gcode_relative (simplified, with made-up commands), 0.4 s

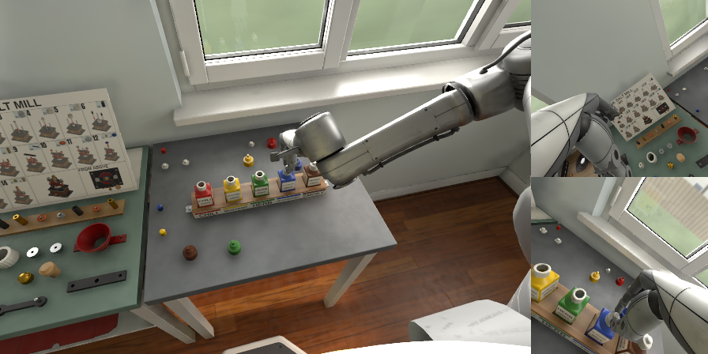R 574 -184 120, 2 0 -100, 100 0 2, 1, tips 17 38 133, 17 63 133, 7 47 72, -11 45 63. L 436 516 482, 0 0 -100, -100 0 0, 104, tips 9 10 133, 25 -112 135, 7 -113 135, -11 -113 131. Base. Head -13 51. Camera 121 -15 659, 61 -14 -78, -23 -97 0

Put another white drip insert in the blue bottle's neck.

T1 G91 G1 X0.0 Y0.0 Z0.0 A0.0 B0.0 C0.0 S0.0
T2 G91 G1 X0.0 Y0.0 Z0.0 A0.0 B0.0 C0.0 S77.8
T2 M100 (index) -7.6 0.0 0.0
T2 M100 (middle) -1.2 62.1 -38.1
T2 M100 (ring) 0.0 67.9 -32.7
